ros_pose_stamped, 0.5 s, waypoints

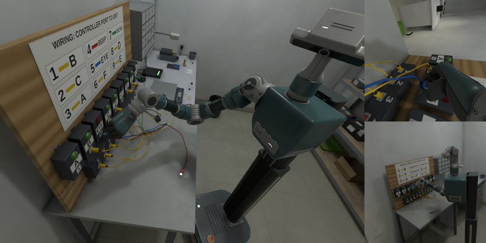R 665 -223 1003, 67 -28 -69, 39 92 0, 4, tips 15 33 124, 16 60 125, 7 45 63, -10 42 56, -22 42 51. Base. Camera 610 337 1562, -32 -69 -65, -94 30 15
pose: {position: {x: 0.6649, y: -0.2234, z: 1.0031}, orientation: {x: 0.181, y: 0.901, z: -0.079, w: 0.386}}
gripper: {position: 0.0044}
thumb: {thumb_x: 0.0151, thumb_y: 0.0330, thumb_z: 0.1242}
index: {index_x: 0.0156, index_y: 0.0597, index_z: 0.1254}
middle: {middle_x: 0.0069, middle_y: 0.0450, middle_z: 0.0626}
ring: {ring_x: -0.0101, ring_y: 0.0423, ring_z: 0.0560}
little: {little_x: -0.0220, little_y: 0.0417, little_z: 0.0507}
base: {forward: 0.0000, left: 0.0000, turn_left: 0.000}

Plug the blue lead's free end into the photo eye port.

pose: {position: {x: 0.6735, y: -0.2276, z: 1.0024}, orientation: {x: 0.187, y: 0.900, z: -0.077, w: 0.386}}
gripper: {position: 0.0000}
thumb: {thumb_x: 0.0160, thumb_y: 0.0468, thumb_z: 0.1202}
index: {index_x: 0.0177, index_y: 0.0464, index_z: 0.1210}
middle: {middle_x: 0.0068, middle_y: 0.0452, middle_z: 0.0632}
ring: {ring_x: -0.0102, ring_y: 0.0424, ring_z: 0.0559}
little: {little_x: -0.0216, little_y: 0.0417, little_z: 0.0505}
base: {forward: 0.0001, left: 0.0000, turn_left: 0.000}
